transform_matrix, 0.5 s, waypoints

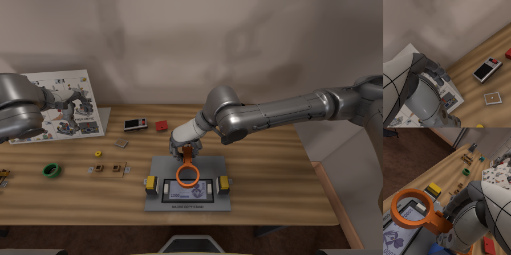R 416 22 162, -6 -1 -100, -11 99 0, 23, tips 14 24 134, 25 64 135, 8 62 135, -11 47 60. L 542 391 213, 0 0 -100, -100 1 0, 73, tips 11 -7 134, 25 -96 136, 7 -95 135, -11 -43 71. Base. Head 0 52. Camera 131 2 679, 62 0 -79, 0 -100 0
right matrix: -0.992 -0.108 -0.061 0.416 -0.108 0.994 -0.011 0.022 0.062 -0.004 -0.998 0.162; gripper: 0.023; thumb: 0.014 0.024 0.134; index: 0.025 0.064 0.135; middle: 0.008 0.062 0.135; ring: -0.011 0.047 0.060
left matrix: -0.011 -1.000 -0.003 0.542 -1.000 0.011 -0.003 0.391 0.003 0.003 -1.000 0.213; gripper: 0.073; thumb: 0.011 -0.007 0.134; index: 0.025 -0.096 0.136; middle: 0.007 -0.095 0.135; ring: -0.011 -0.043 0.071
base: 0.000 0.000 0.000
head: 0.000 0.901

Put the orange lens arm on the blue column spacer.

right matrix: -0.992 -0.108 -0.061 0.415 -0.107 0.994 -0.011 0.022 0.062 -0.005 -0.998 0.150; gripper: 0.008; thumb: 0.012 0.053 0.126; index: 0.023 0.052 0.130; middle: 0.006 0.048 0.128
left thumb: 0.012 -0.007 0.134; ring: -0.011 -0.043 0.072
